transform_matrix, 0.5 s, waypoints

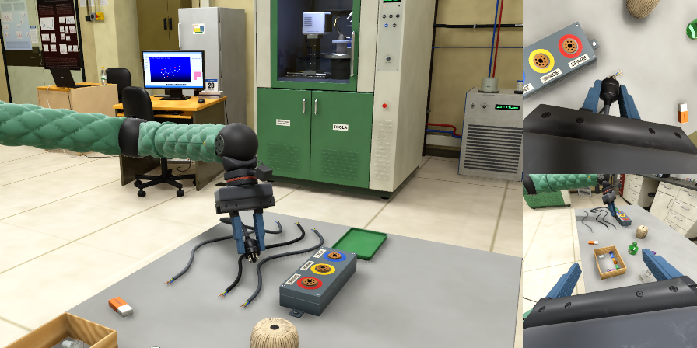R 586 -174 1048, 43 83 -35, 90 -36 24, 110. L 878 335 906, 26 -32 -91, -76 -65 1, 31. Camera 1206 -500 1303, -33 91 -27, 94 34 -1
right matrix: -0.076 0.901 0.428 0.586 0.420 -0.360 0.833 -0.174 0.904 0.243 -0.351 1.048; gripper: 0.110
left matrix: 0.595 -0.761 0.259 0.878 -0.689 -0.649 -0.323 0.335 0.414 0.013 -0.910 0.906; gripper: 0.031

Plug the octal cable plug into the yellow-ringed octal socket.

right matrix: -0.076 0.900 0.428 0.586 0.420 -0.360 0.833 -0.175 0.904 0.243 -0.351 1.048
left matrix: 0.935 -0.354 0.016 0.950 -0.354 -0.935 -0.019 0.381 0.022 0.013 -1.000 0.912; gripper: 0.021
